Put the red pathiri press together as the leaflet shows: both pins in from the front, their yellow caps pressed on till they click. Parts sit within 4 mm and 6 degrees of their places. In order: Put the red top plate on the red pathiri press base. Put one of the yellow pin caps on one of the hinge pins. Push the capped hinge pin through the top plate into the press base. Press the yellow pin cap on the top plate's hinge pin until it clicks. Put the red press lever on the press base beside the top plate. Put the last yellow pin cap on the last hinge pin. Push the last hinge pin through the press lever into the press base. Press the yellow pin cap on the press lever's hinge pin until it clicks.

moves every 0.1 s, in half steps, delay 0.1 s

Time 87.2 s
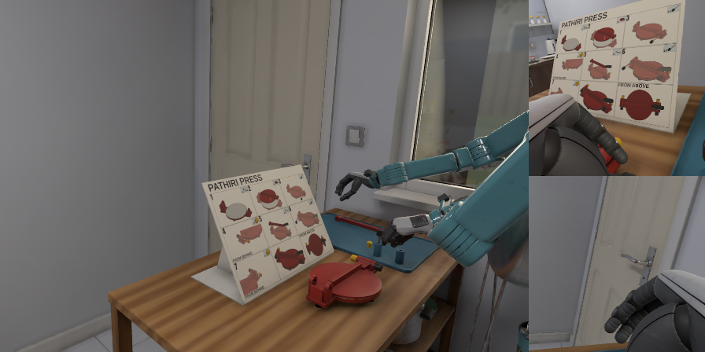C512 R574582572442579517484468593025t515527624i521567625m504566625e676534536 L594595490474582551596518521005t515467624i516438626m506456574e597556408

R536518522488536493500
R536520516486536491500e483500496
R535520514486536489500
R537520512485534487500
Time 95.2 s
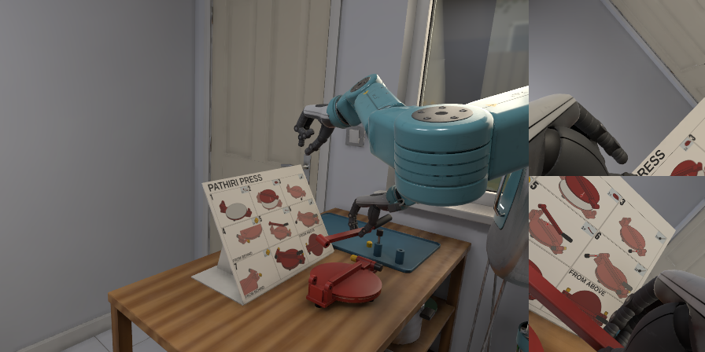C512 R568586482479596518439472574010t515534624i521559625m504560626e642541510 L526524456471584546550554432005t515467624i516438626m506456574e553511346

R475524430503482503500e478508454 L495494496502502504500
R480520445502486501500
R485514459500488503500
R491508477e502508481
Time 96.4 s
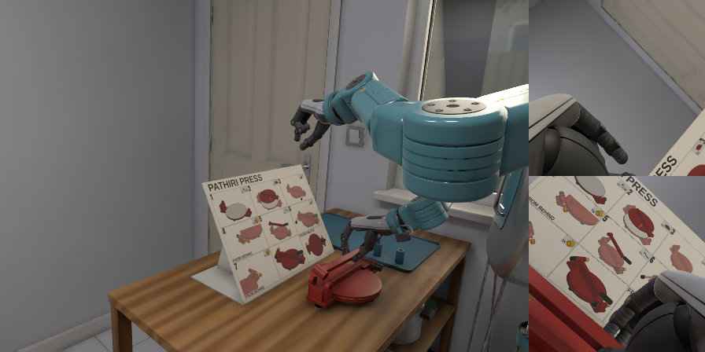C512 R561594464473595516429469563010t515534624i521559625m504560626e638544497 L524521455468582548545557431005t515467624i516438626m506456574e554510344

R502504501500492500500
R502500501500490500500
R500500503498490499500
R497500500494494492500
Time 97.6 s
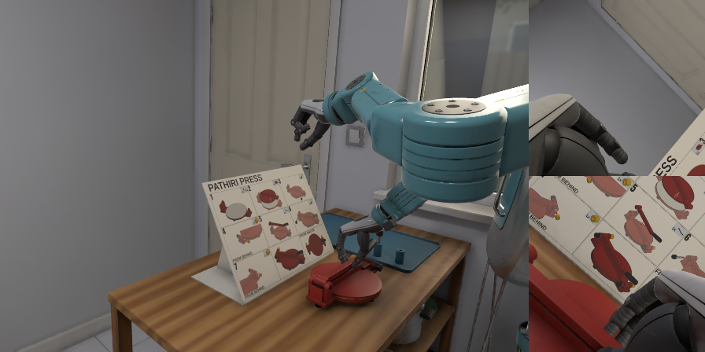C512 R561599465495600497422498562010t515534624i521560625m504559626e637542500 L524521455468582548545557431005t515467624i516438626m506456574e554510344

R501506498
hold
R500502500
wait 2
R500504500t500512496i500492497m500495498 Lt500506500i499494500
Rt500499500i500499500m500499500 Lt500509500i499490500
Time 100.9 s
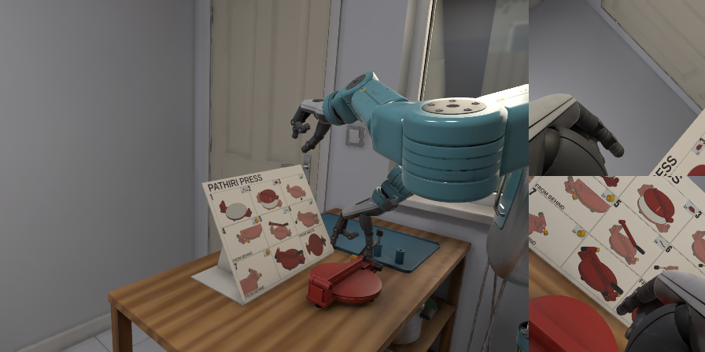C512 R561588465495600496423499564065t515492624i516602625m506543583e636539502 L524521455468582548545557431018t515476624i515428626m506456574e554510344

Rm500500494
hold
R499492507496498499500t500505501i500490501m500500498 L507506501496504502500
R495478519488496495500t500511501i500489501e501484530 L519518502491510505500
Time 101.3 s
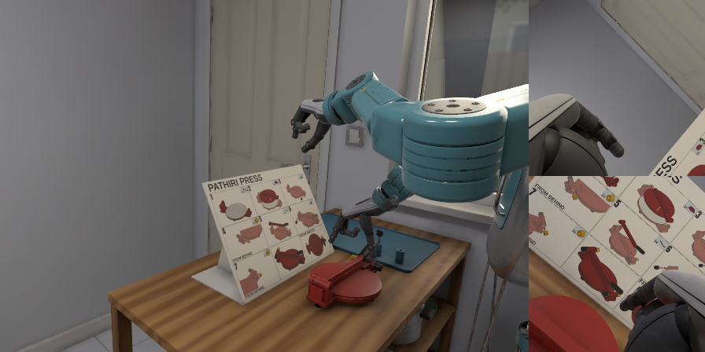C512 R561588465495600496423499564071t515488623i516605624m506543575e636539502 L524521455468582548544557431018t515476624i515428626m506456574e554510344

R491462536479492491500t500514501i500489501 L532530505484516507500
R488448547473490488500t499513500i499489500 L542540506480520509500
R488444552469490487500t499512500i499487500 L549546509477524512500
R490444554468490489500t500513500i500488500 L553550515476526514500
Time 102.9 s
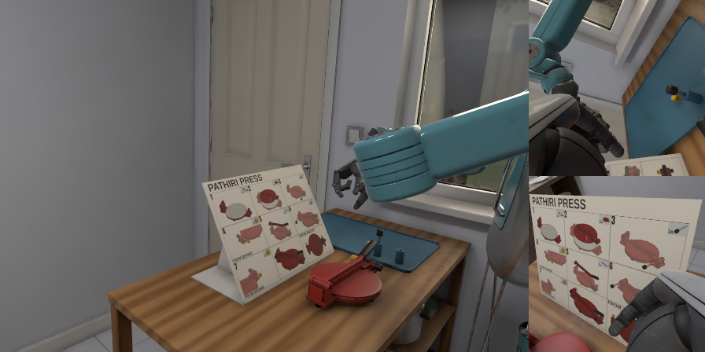C512 R565564507492559420412533534015t515525625i515568625m506543574e661536530 L568563478464588532459516410018t515476624i515428626m506456574e549519372

R548536552485524524500 L565546556494536513500
R552544550489526522500 L565548559497536513500
R553552546493530521500 L566546562498536512500
R554558544498532519500 L563546565500536513500
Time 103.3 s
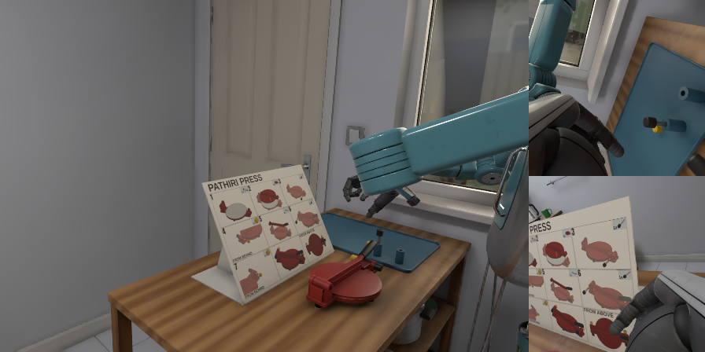C512 R575571519468549419415522547015t515526625i515568625m506543574e679543529 L582573491465586538436508424018t515476624i515428626m506456574e552521389

R557564541502532517500 L557542563501534511500
R559570538506532515500 L551536558502530510500
R562576535508534512500 L542528550502524507500e526484566
R560578531511534509500 L532524539501520506500e524482556
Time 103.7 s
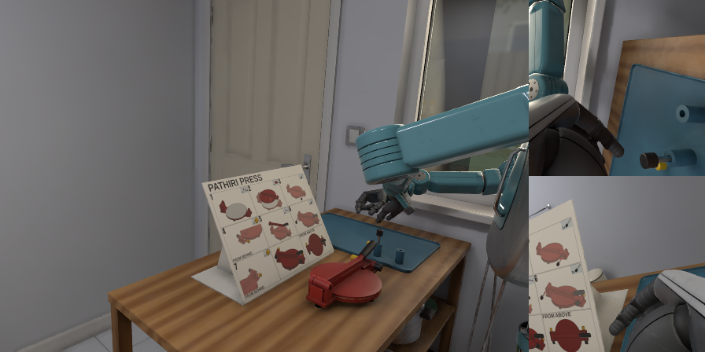C512 R586585528444545431426511567015t515526625i515568625m506543574e696549523 L594582504468583547419502441018t515476624i515428626m506456574e557521406

R555574527511530506500 L521516525501512506500e518488538
R548566521509526505500 L510506510e507496516
R539554516507520504500 L503500503500502500500e502498504
R531544513506516502500
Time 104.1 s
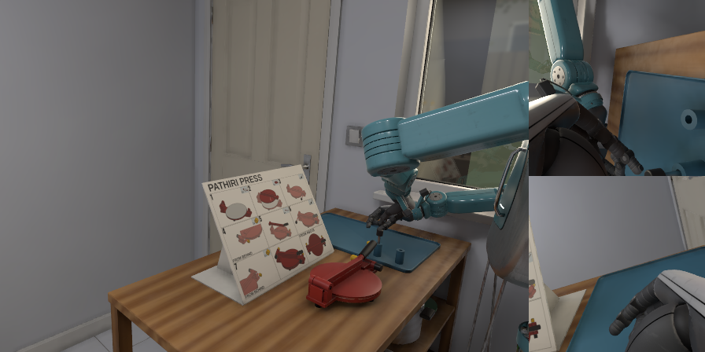C512 R597600534429547447442503581015t515526625i515568625m506543574e706555511 L598584509469581549415500447018t515476624i515428626m506456574e561518414

R521528509504512501500 L500500500
R509514505
R502504501
hold
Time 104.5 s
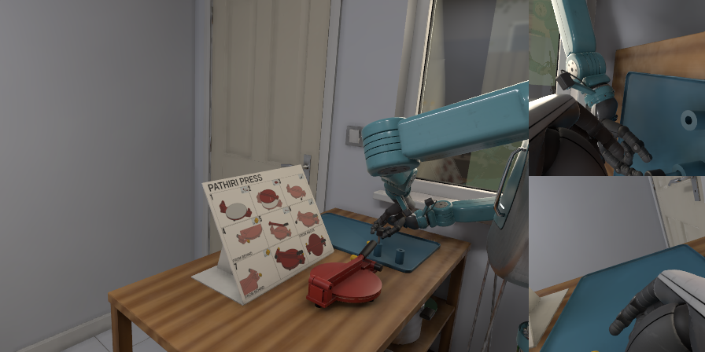C512 R600605536425547454448500585015t515526625i515568625m506543574e707558504 L598584509470582549415500448018t515476624i515428626m506456574e561518414

R500500500
R496504499 L499506502
R490510497502500501500 L496516507
R482518493 L493526512
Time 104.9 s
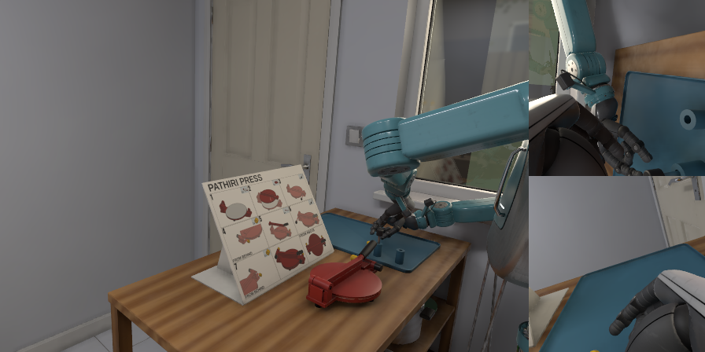C512 R600605536425547454448500585015t515526625i515568625m506543574e707558504 L598585509470582549415500448018t515476624i515428626m506456574e561519414

R479520491 L490532515499498502500
R479520491 L491532514
R484516492 L493528512
R486512491 L494522511
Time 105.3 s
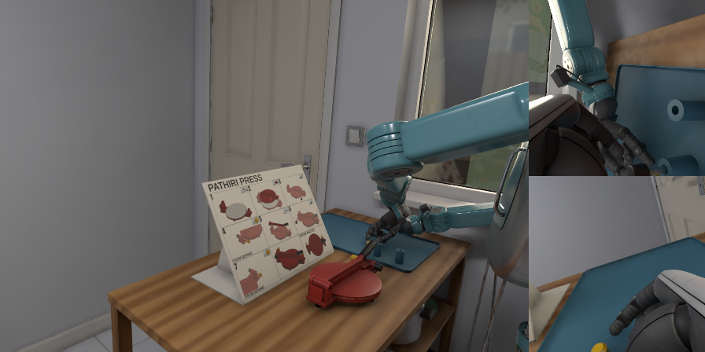C512 R596609534425547454447500585015t515526625i515568625m506543574e701561501 L596591512469582548415499447018t515476624i515428626m506456574e564520417

R488512493 L495516509
R494508495 L496512505
hold
R500500500
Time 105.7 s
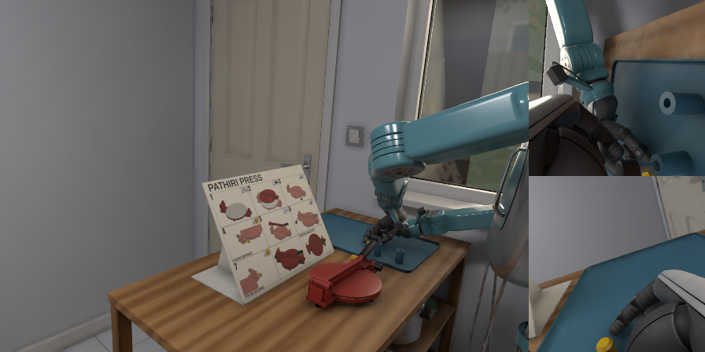C512 R594612533425547454448500585015t515526625i515568625m506543574e698562499 L595595514469582548415499447018t515476624i515428626m506456574e566521420

L500500500
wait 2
R498500499t500507499i500496500 Lt500495500i500505500
L500498503
Rt500506500i500496500 Lt500495500i500506500
Rt500503500i500496500 Lt500496500i500505500
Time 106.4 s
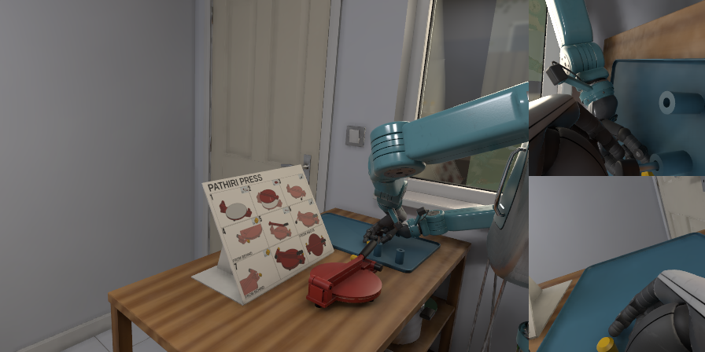C512 R594612533425547454448500585010t515530624i515566625m506543574e698562499 L595595514469582548415499447013t515472624i515432626m506456574e567520420

Rt500503500i500496500 Lt500496500i500505500
Rt500504500i501496500 Lt500496500i500506500
Rt500502499i500498499 Lt500501500i500503500
Rt500507498i501493498m500500499 Lt501495499i501507498m500500499
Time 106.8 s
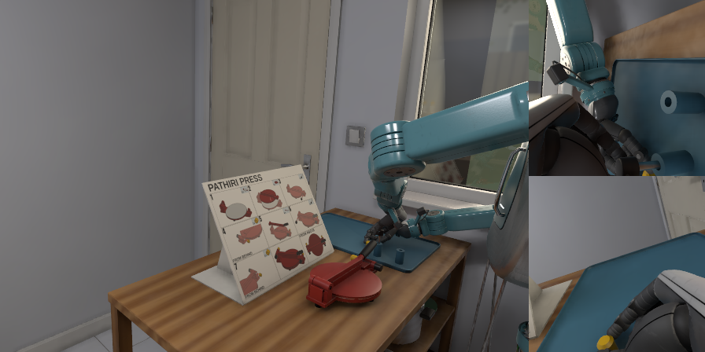C512 R594612533425547454448500585005t515533625i515563626m506543574e698562499 L595595514469582548415499447007t515469625i515437626m506456574e567520420

Rt501512496i502488496m500500497 Lt501489497i502511496m500500497
Rt501514496i502487496 Lt502484495i503514495
R500490500i502487496m500500497 L500488500i502513495m500500497
R500478500m500500497 L500472500t501484495i502515495m500500497
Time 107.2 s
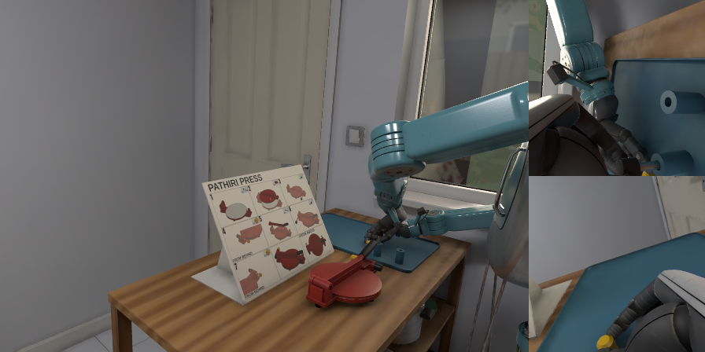C512 R594612533425547454448500585003t515534624i516561625m506543572e698562499 L595595514469582548415499447006t515469624i516439626m506456572e567520420

R500466500m500500497 L500456500m500500497
R500456500m500500497 L500446500t501485495m500500497
R503446500 L495434496501498498500
R501438498m500500497 L490428487502496494500m500500497
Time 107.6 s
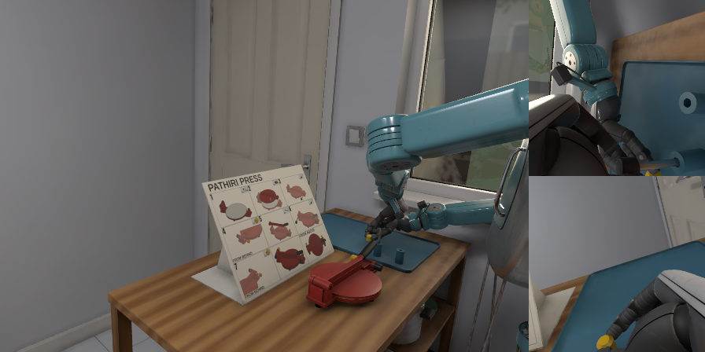C512 R593605533425547454448499585003t515534624i516561625m506544568e703559505 L595586514469582548415499447005t515468624i515439626m507456568e564516419

R500434497 L476436470503488484500
R498436499m500500497 L461450453505480475500t501486496m500500497
R498444499 L453462441508476471500
R500456500 L453466441508476471500
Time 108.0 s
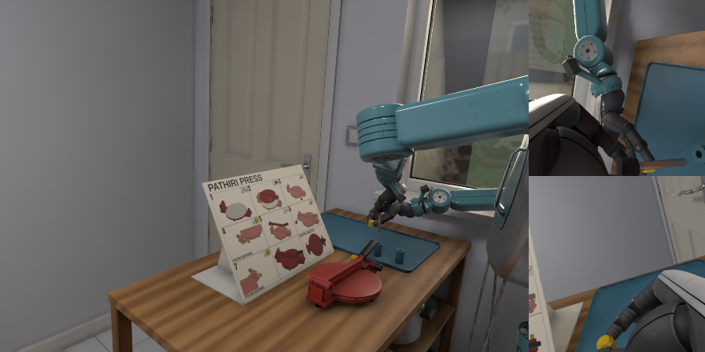C512 R594592533425547454447499585003t515534624i516561625m506544565e708556508 L590573508473584548421509440005t515468624i515439626m507456565e556513409

R502476501t502513495m500501498 L455468442507476469500m500499498
L453466443507476469500
L453468441506476471500
L453468441507476472500
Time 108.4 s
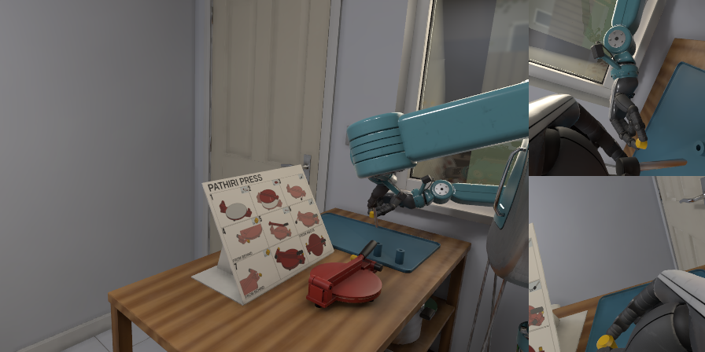C512 R594586533425547454447499585004t516534624i516561625m507545563e709557507 L580566495483586549437528428006t515468624i515439626m507455563e550516389

L453468441508476471500
L453468441507476469500
L453466441507476469500
L455466442507476472500
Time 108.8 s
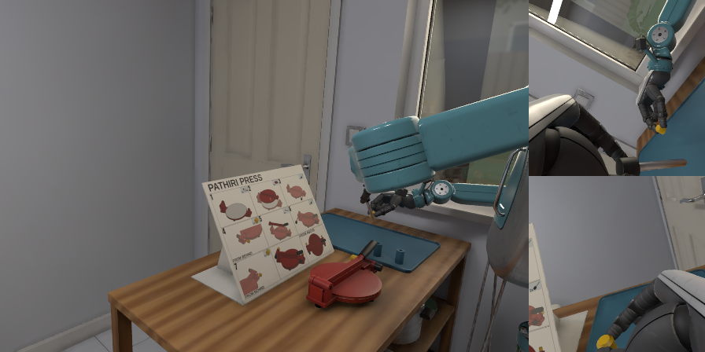C512 R594586533425547454447499585004t516534624i516561625m507545562e709556507 L571559483492586551458544420006t515468624i515439626m507455563e549516370

L455468442507476472500
L455470445507478472500
L460472451506480477500
L469478462505484481500
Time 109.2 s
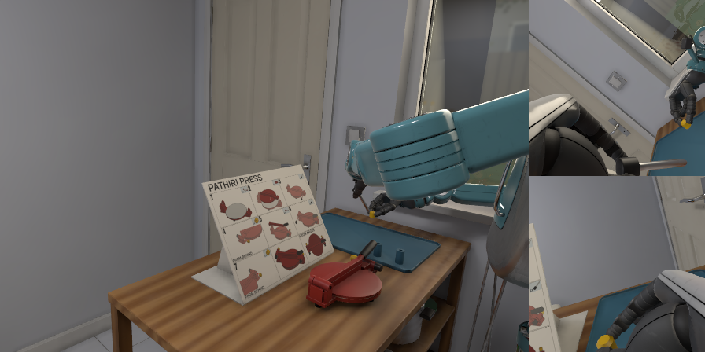C512 R594586533425547454447499585004t516534624i516561625m507545562e709556507 L561552470501583555483555418006t515468624i515439626m507455563e551513354

L484490479502492488500
hold
L499500502500500500500
hold
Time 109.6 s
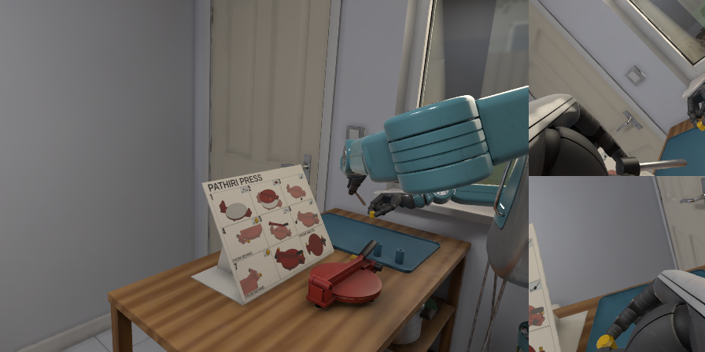C512 R594586533425547454447499585004t516534624i516561625m507545562e709556507 L557549465504582557494557418006t515468624i515439626m507455563e552510348

B500500501
B499499506
B499498516
B498497527
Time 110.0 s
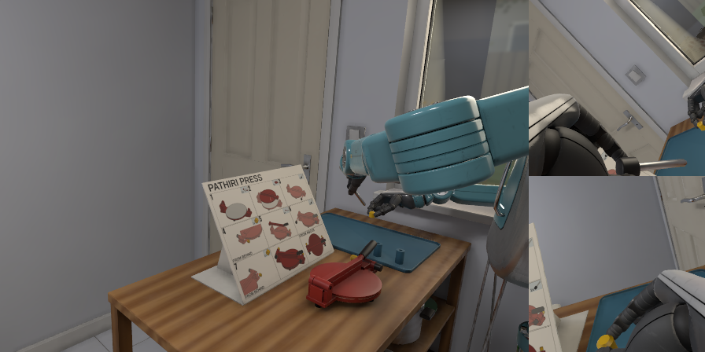C512 R593586532425547453447499585004t516534624i516561625m507545562e709557507 L557549465504582557495557418006t515468624i515439626m507455563e552510347

B498496538
B497494548
B496493557
Lt502485495 B496493564
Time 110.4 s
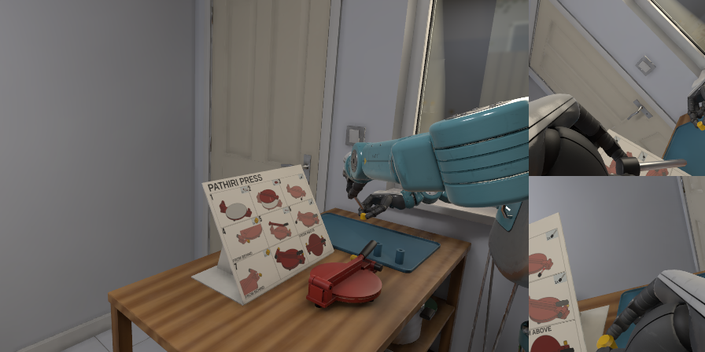C512 R585586527430547447439499580004t516534624i516561625m507545562e701557513 L555549456499582557502557418006t515468624i515439626m507455563e563510337

B496492570
B495491574
B495491576
B495491577
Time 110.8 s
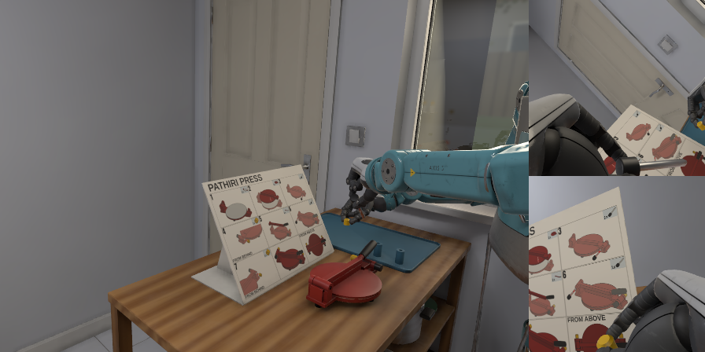C512 R566586509444547432423499564004t516534624i516561625m507545562e684557521 L553549433486582556521557421006t515468624i515439626m507455563e586510320

B495492577
B495492575
B496492570
B496492564
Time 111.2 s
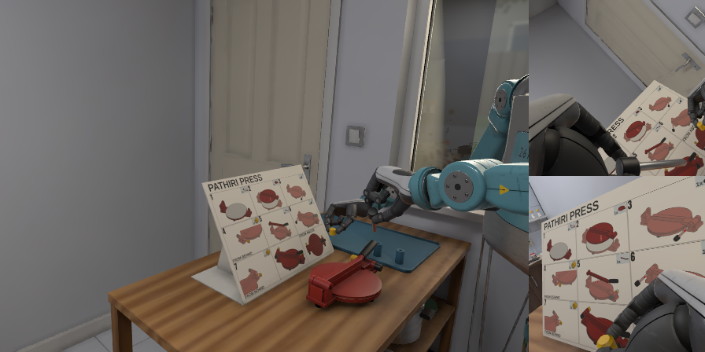C512 R552586486461547421410499544004t516534624i516561625m507545562e664557526 L557549409473582551538557428006t515468624i515439626m507455563e615510307

B496493557
B497495548
B498496539
B498497528
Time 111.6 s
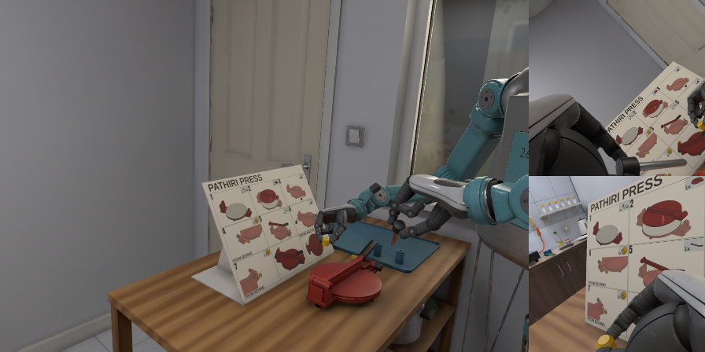C512 R545586468476547415404499527004t516534624i516561625m507545562e648557526 L564549393464582545551557436006t515468624i515439626m507455563e639510303

B499498517
hold
hold
hold
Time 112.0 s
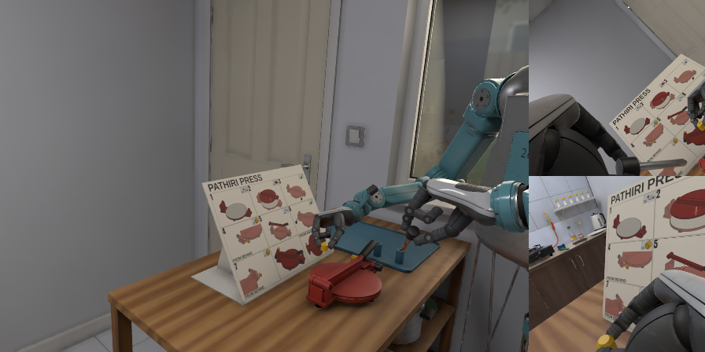C512 R543586461481547414402499521004t516534624i516561625m507545562e642557526 L566549388462582543554557439006t515468624i515439626m507455563e647510302

hold
R500500500 L500498500500500498500
R498502498499504492500 L496496494501498492500
R494506497496510482500 L489492487505494484500
